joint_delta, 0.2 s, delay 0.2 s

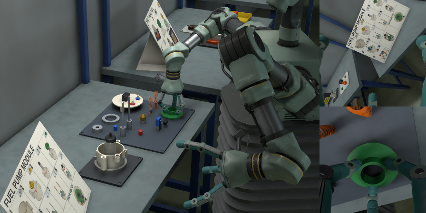R joints 71 83 -97 118 -128 81 4, 331 -441 26, 0 0 -100, -98 -19 0, 41, tips 0 -28 146, 24 14 146, -26 14 146. L joints 135 26 108 117 40 133 35, 387 479 332, 82 -43 -37, -56 -72 -41, 142, tips 0 82 147, 71 -41 147, -71 -41 147. Torso joints 385. Base. Camera 575 1543 1062, -9 -89 -46, -100 9 2

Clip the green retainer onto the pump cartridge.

R513508510511503525489484t500522490i476485487m527484485 B500500500
